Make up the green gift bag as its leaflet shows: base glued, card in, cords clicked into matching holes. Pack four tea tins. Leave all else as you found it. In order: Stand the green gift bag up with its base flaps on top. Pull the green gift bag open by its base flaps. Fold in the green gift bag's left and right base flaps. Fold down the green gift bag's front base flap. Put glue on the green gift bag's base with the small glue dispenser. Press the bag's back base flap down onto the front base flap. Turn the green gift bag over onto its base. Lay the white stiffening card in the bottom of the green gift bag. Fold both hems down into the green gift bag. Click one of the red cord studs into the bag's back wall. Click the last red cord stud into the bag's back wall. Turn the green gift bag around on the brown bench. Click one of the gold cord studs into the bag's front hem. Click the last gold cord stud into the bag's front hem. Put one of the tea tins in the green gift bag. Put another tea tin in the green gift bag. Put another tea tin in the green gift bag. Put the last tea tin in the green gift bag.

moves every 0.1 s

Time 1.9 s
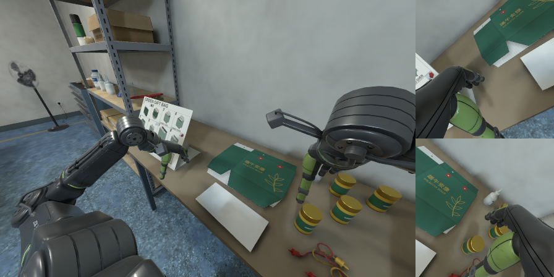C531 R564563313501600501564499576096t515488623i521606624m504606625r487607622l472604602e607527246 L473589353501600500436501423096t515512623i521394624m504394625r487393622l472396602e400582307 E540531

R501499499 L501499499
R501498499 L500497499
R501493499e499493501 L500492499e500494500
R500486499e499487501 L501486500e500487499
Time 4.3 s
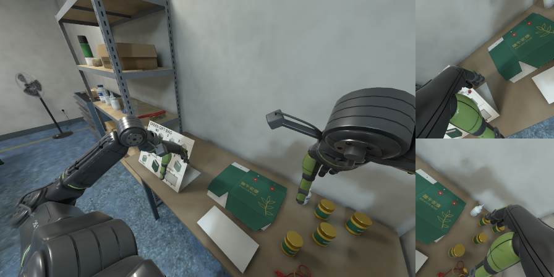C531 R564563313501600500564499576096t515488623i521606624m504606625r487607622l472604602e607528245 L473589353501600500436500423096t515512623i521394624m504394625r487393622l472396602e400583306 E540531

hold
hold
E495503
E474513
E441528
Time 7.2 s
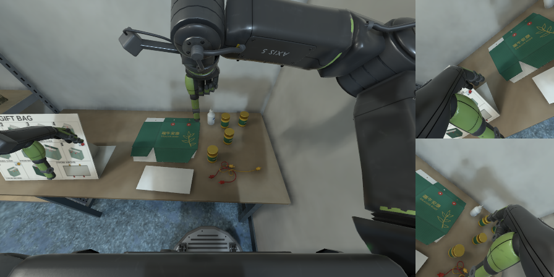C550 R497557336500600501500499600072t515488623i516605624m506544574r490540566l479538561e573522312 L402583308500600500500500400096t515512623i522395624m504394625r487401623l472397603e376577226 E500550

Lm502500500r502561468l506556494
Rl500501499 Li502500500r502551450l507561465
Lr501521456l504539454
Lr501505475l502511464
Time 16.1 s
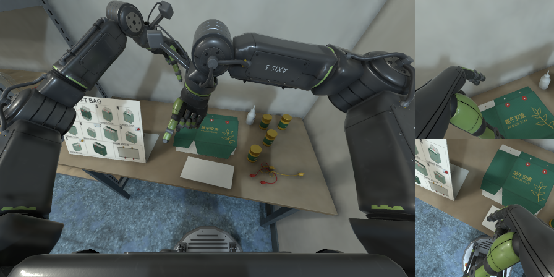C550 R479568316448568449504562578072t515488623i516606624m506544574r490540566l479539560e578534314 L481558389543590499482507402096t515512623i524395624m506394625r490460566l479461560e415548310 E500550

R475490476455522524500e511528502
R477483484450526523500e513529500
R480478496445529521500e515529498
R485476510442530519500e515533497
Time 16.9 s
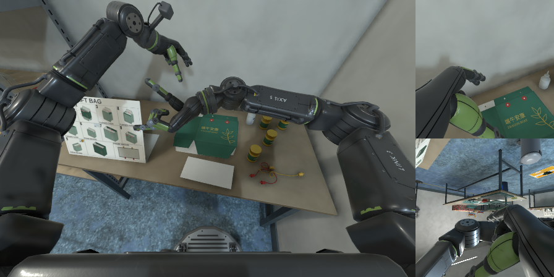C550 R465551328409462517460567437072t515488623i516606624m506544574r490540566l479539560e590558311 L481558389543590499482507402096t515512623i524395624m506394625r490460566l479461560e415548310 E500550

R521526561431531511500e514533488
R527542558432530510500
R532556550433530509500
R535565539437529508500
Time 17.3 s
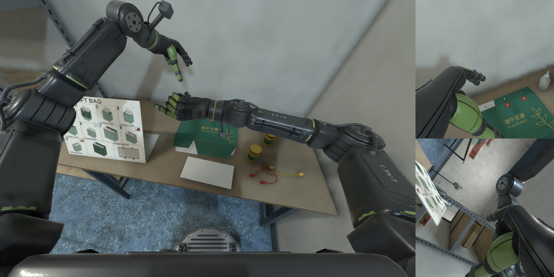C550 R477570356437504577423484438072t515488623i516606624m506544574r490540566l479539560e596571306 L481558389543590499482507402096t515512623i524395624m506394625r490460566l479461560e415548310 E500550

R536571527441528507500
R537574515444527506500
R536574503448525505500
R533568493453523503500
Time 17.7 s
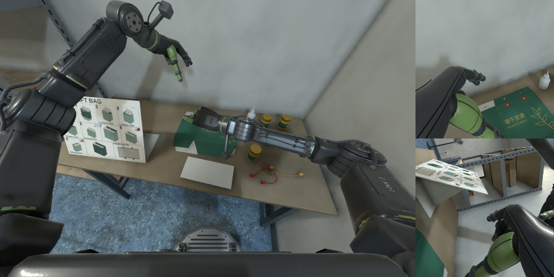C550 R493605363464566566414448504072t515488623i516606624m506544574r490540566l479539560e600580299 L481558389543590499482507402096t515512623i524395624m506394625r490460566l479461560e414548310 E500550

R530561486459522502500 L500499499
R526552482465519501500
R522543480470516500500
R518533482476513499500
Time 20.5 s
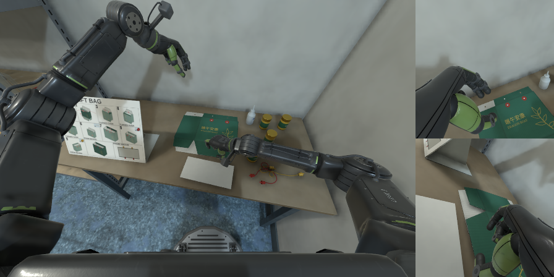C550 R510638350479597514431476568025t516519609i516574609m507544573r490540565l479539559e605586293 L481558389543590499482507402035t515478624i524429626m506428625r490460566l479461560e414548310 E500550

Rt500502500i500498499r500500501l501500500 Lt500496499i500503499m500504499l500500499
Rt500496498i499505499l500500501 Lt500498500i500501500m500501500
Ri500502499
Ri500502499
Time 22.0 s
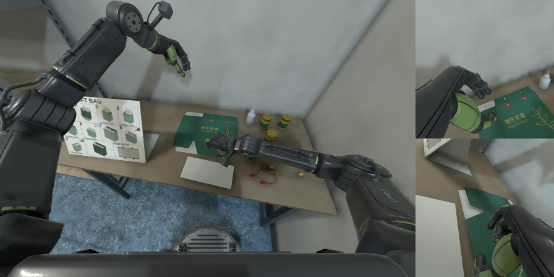C550 R510638350479597514431476568030t516516607i516578607m506544574r490540566l478539560e605586293 L481558390543590499482507402031t515476624i524430626m506430625r490460566l478461560e414548310 E500550

R501504501
R504516506500499500500
R506524507499498500500
R504522504
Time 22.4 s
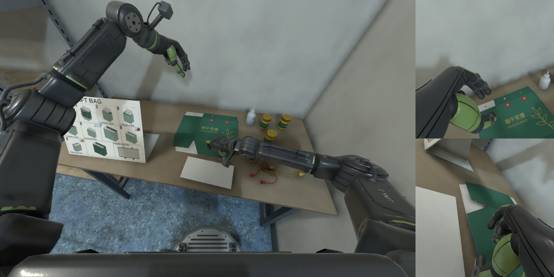C550 R511645352479597512430476567030t516516607i516578607m506544574r490540566l478539560e604587293 L481558389543590499482507402031t515476624i524430626m506430625r490460566l478461560e414548310 E500550

R501513501
R500506499
hold
hold
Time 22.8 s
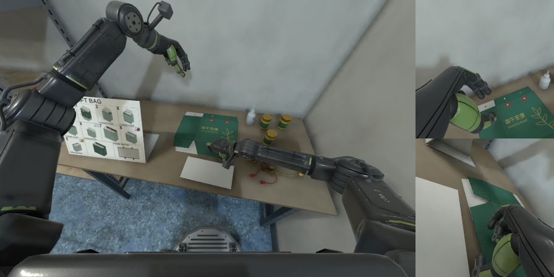C550 R512649353479597512430476567030t516516607i516578607m506544574r490540566l478539560e603589293 L481558389543590499482507402031t515476624i524430626m506430625r490460566l478461560e414548310 E500550

hold
hold
R500501499
R500502499
R500503499
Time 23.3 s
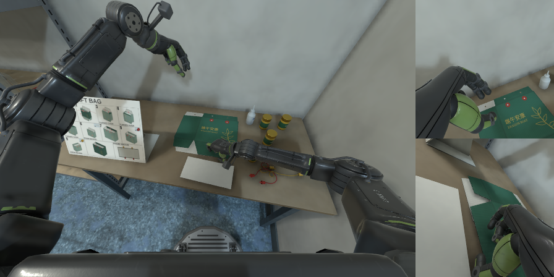C550 R512649353479597512430476567030t516516607i516578607m506544574r490540566l478539560e602589293 L481558389543590499482507402031t515476624i524430626m506430625r490460566l478461560e414548310 E500550

R500503499501500500500
R500503499
R500503499
R500499499
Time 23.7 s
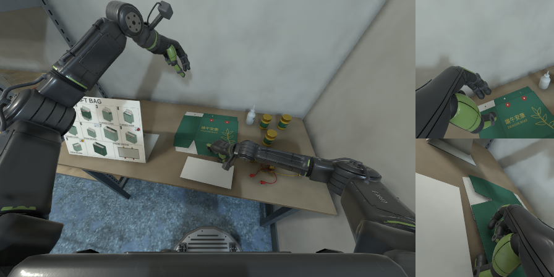C550 R512651353479597513430476567030t516516607i516578607m506544574r490540566l478539560e602590292 L481558389543590499482507402031t515476624i524430626m506430625r490460566l478461560e414548310 E500550

hold
hold
hold
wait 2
R502499501500508500500
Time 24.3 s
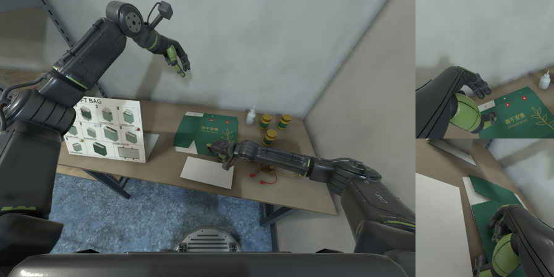C550 R512651353479597513430476567030t516516607i516578607m506544574r490540566l478539560e602590292 L481558389543590499482507402031t515476624i524430626m506430625r490460566l478461560e414548310 E500550

R503499503500515500500
R504499504500517500500
R504499505501518500500
R504499505501518500500
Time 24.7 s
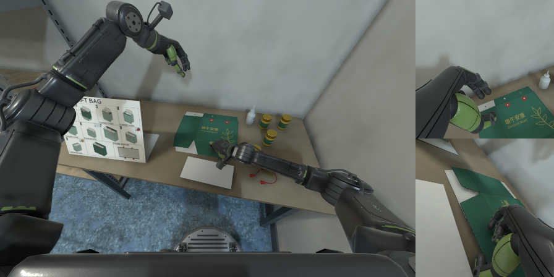C550 R514651355482597517448476582030t516516607i516578607m506544574r490540566l478539560e600599287 L481558389543590499482507402031t515476624i524430626m506430625r490460566l478461560e414548310 E500550

R504498504501517500500
R502498503503510501500
R501497502506503502500
R501496502508500503500
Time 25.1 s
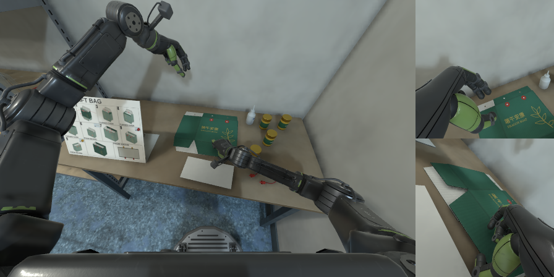C550 R515650357484596524463471588030t516516607i516578607m506544574r490540566l478539560e597605283 L481558390543590499482507402031t515476624i524430626m506430625r490460566l478461560e414548310 E500550

R502495501510500504500
R502495501511500505500
R501495501511500505500
R501495501509500504500
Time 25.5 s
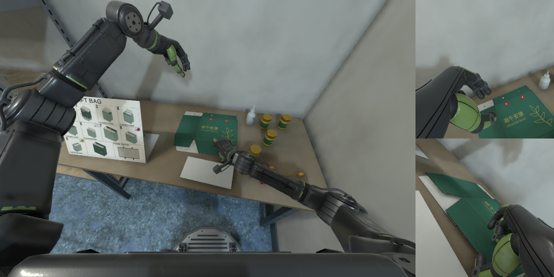C550 R515648358478590538465456583030t516516607i516578607m506544574r490540566l478539560e598609276 L481558389543590499482507402031t515476624i524430626m506430625r490460566l478461560e414548310 E500550

R501494502507500503500
R503492504506500502500
R505490505505500502500
R504488504503500502500
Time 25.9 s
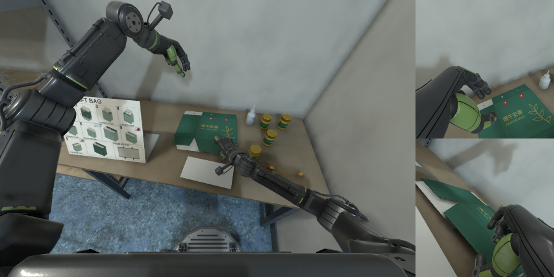C550 R517645360474585546467447578030t516516607i516578607m506544574r490540566l478539560e598611272 L481558390543590499482507402031t515476624i524430626m506430625r490460566l478461560e414548310 E500550

R502486503502500501500
R501482503
R501478504501500500500e505490510
R501468508502500501500e507485515
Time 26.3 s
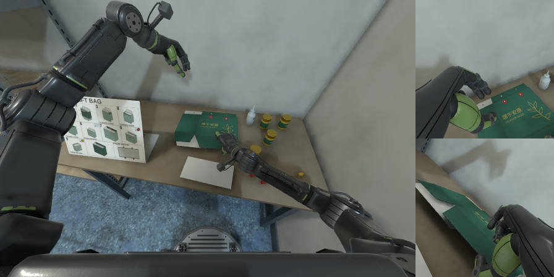C550 R517637362473583548467445577030t516516607i516578607m506544574r490540566l478539560e600608275 L481558390543590499482507402031t515476624i524430626m506430625r490460566l478461560e414548310 E500550

R503459511e508481519
R503457513e507479521
R503459515501500500500e505478521
R503463516e503478520
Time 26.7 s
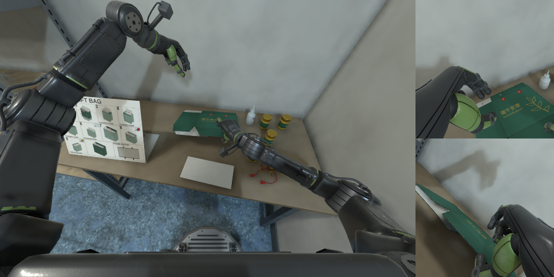C550 R518620369473582550468443576030t516516607i516578607m506544574r490540566l478539560e603599283 L481558390543590499482507402031t515476624i524430626m506430625r490460566l478461560e414548310 E500550

R504464518e502478519
R504465520e501479519
R504466521501500501500e499479518
R504468522
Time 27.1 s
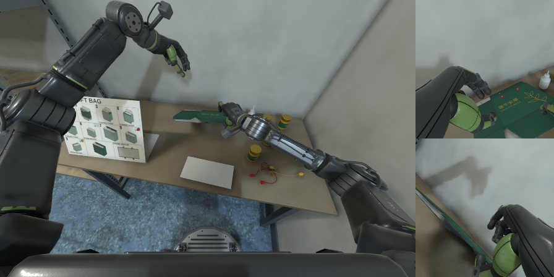C550 R520605377472582550468443576030t516516607i516578607m506544574r490540566l478539560e604590291 L481558389543590499482507402031t515476624i524430626m506430625r490460566l478461560e414548310 E500550

R504468523501500500500
R504471523
R505472525
R505474526
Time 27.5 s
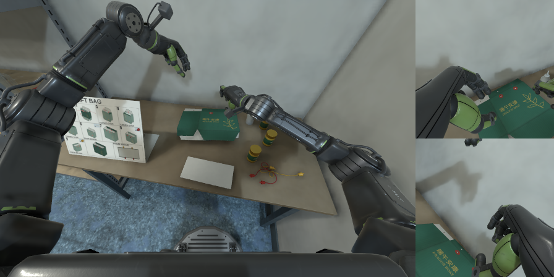C550 R522592388472582551468442575030t516516607i516578607m506544574r490540566l478539560e602581298 L481558389543590499482507402031t515476624i524430626m506430625r490460566l478461560e414548310 E500550

R505474527
R505476527501500501500
R506478527
R505479527501500500500e488479514
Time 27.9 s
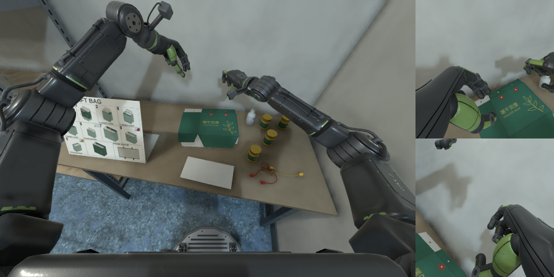C550 R524582401472581551469442575030t516516607i516578607m506544574r490540566l478539560e598572304 L481558389543590499482507402031t515476624i524430626m506430625r490460566l478461560e414548310 E500550

R505480528e486476515
R505482529
R505484527
R502494516
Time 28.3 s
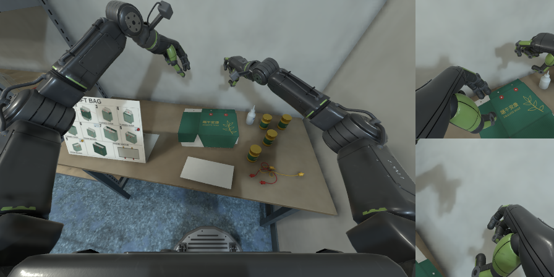C550 R526574414472581551468442575030t516516607i516578607m506544574r490540566l478539560e592563310 L481558389543590499482507402031t515476624i524430626m506430625r490460566l478461560e414548310 E500550

R498504505
R498508501
R500506501
R500505501
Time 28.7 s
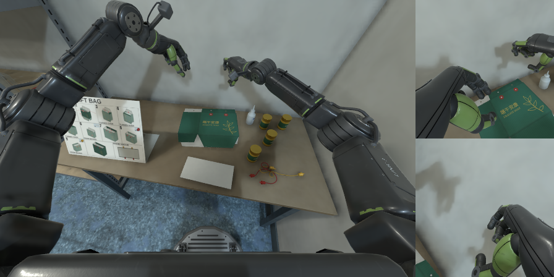C550 R526577416472581552468441575030t516516607i516578607m506544574r490540566l478539560e590563310 L481558389543590499482507402031t515476624i524430626m506430625r490460566l478461560e414548310 E500550

R500505501
hold
hold
R500499498
hold
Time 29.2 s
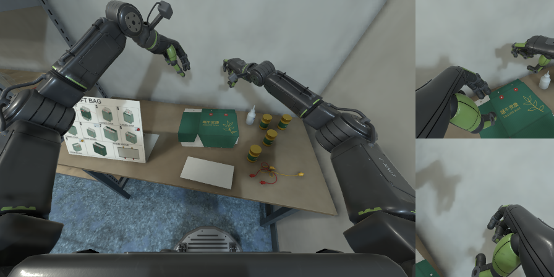C550 R526579417472581552468441575030t516516607i516578607m506544574r490540566l478539560e589564311 L481558389543590499482507402031t515476624i524430626m506430625r490460566l478461560e414548310 E500550

hold
hold
R500500497499503501500t501505499i501495500
R500500496497507502500
R500500496496508502500
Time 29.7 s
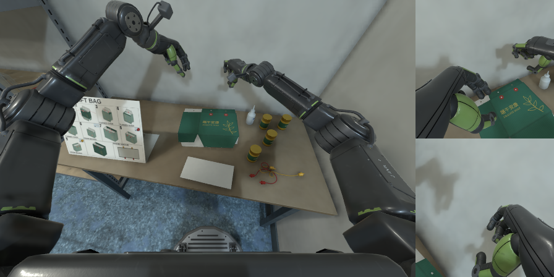C550 R526579416473582551473443577025t516519606i517574607m506544574r490540566l478539560e589565310 L481558389543590499482507402031t515476624i524430626m506430625r490460566l478461560e414548310 E500550

R501500496497508502500t500503500i500495500
R501500496497508503500t500503500i500495500
R501501497496508503500i500495500
R502501497496507502500i501495500
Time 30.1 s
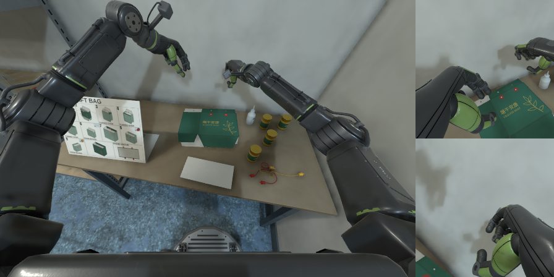C550 R527580416476583550485446583019t516523606i517569608m506544574r490540566l478539560e587567311 L481558389543590499482507402031t515476624i524430626m506430625r490460566l478461560e414548310 E500550

R502500497496507502500t501503500i501495500
R502500497496508503500t501503500i501495500
R501500496496508503500t500504500i500495500
R501500496496508502500t500504500i500495500
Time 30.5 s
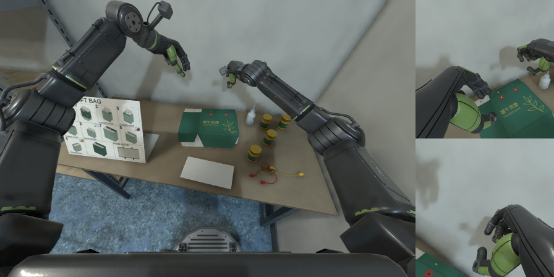C550 R528581415478585547497451587013t517526606i518564608m506544574r490540566l478539560e586568311 L481558389543590499482507402031t515476624i524430626m506430625r490460566l478461560e414548310 E500550

R502500497497508502500t500504500i500495500
R502500497497507502500t501504500i501495500
R502501497496507502500t501504500i501495500
R502501497496508502500t500504500i500495500
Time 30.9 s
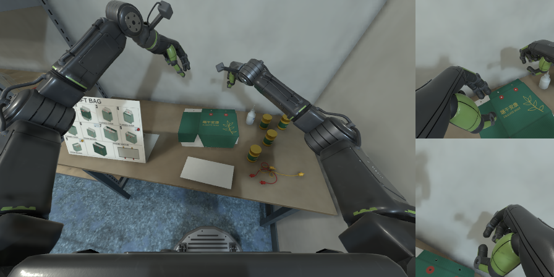C550 R529581414480587544509456590005t518531606i519558608m506544574r490540566l478539560e584568312 L481558389543590499482507402031t515476624i524430626m506430625r490460566l478461560e414548310 E500550

R502500497496507502500t500504500i500495500
R501499497498504502500t500504500i501495500
R500499498t500504500i501495499
Rt500503500
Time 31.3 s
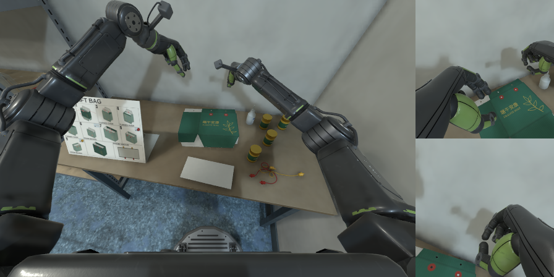C550 R529582413481588543516460590000t518535606i519553608m506544574r490540566l478539560e583569312 L481558389543590499482507402031t515476624i524430626m506430625r490460566l478461560e414548310 E500550

Rt500503500
Rt500503500
Rt500504500
Rt500505500
Rt500500499
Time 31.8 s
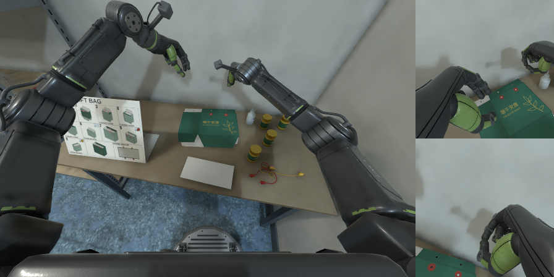C550 R529582413481588543516460590000t517540607i519552608m506544574r490540566l478539560e582569312 L481558389543590499482507402031t515476624i524430626m506430625r490460566l478461560e414548310 E500550

Rt500502498i500497498m501500499r500500498l501500498
Rm501500497r500500497l501500497
Rt501506497i501494497r500500497
Rt500502499i500498499m500500497r500500497l501500497
Rm500500497r500500497
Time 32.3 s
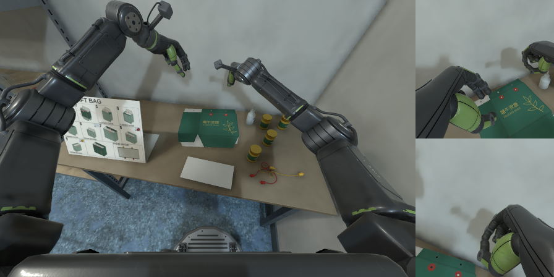C550 R529582413481588543516460590000t517540606i519550607m507544571r490540563l479539557e582569312 L481558389543590499482507402031t515476624i524430626m506430625r490460566l478461560e414548310 E500550

Rm500500497r500501498l500501498
hold
R500501496500500499500
R498514486498496498500t500495502i499506501m500500501r500500501l500500501
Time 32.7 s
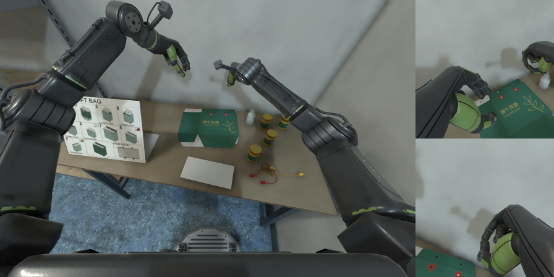C550 R529582413481588543516460590000t517539606i519551607m507544568r490541561l479540555e583569312 L481558389543590499482507402031t515476624i524430626m506430625r490460566l478461560e414548310 E500550

R496528474497492497500t498485502i498518501m500499503r500500502l500500502e516513491
R495535468497491496500t498478501i497526500m500499504r500499505l500500503e519516488
R495534468497491496500m499499504e517516487
R495534468497491496500t500489500m499501504r500500502l500500502e515516487
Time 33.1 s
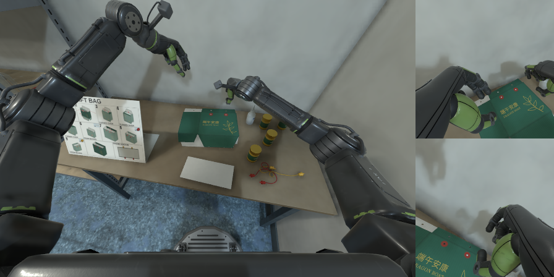C550 R527596401481591537502463593024t515520608i517574608m507543572r490540565l478540558e590575307 L481558389543590499482507402031t515476624i524430626m506430625r490460566l478461560e414548310 E500550

R494535468497491496500t500496500r500500501e514515487
R494535469497491496500i500501500e511514488
R494534469497490496500t500499499l500499501e510513488
R494535469497490496500e510512488
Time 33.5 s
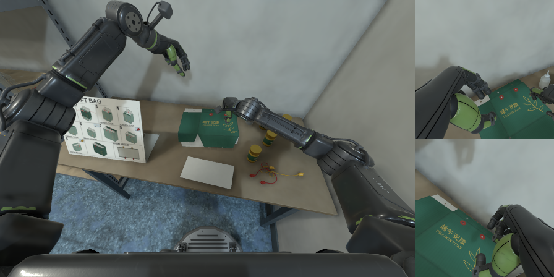C550 R524613387483594530487467594030t515516608i516578608m506544575r490540566l478540559e596582301 L481558389543590499482507402031t515476624i524430626m506430625r490460566l478461560e414548310 E500550

R495534469497491496500
R494534469497491496500
R494534469497491496500l501500500
R493535468497491497500
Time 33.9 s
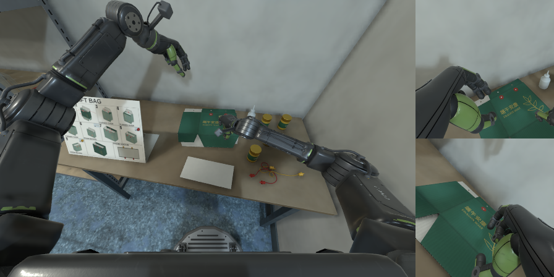C550 R521628373485596524472473592030t516516607i516578608m506544575r490540566l478539559e600587296 L481558389543590499482507402031t515476624i524430626m506430625r490460566l478461560e414548310 E500550

R494532471497492497500
R497519482498495498500
hold
hold
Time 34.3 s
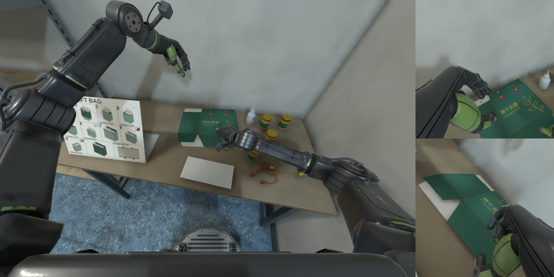C550 R520638365486597520464476590030t516516607i516578608m506544575r490540566l479539559e601591293 L481558389543590499482507402031t515476624i524430626m506430625r490460566l478461560e414548310 E500550

hold
hold
R499513506500499500500
R499526512e488506504
R499526509
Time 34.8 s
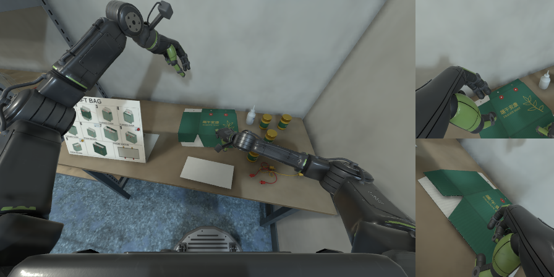C550 R520644368486597520463477590030t516516607i516578608m506544575r490540566l479539559e598592294 L481558389543590499482507402031t515476624i524430626m506430625r490460566l478461560e414548310 E500550

R499517504501500500500
R500509500
hold
hold
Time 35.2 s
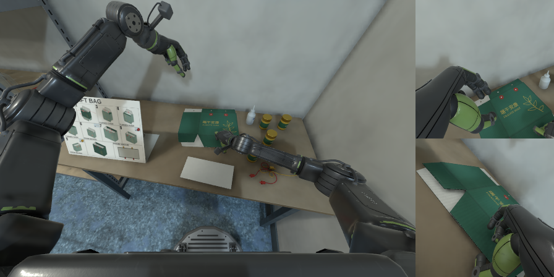C550 R519649369486597520463476590030t516516607i516578608m506544575r490540566l479539559e597594293 L481558389543590499482507402031t515476624i524430626m506430625r490460566l478461560e414548310 E500550

hold
hold
R501500499
R501502499
R500503499
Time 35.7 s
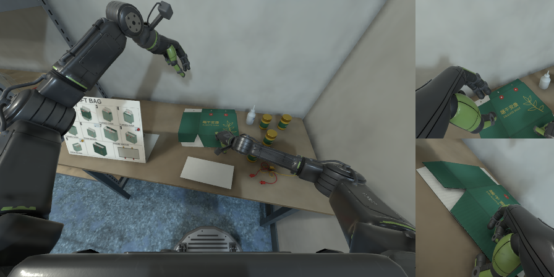C550 R520650369486597520463476590030t516516607i516578608m506544575r490540566l479539559e597595293 L481558389543590499482507402031t515476624i524430626m506430625r490460566l478461560e414548310 E500550

R500503499
R500503499
R500503499
R500499499
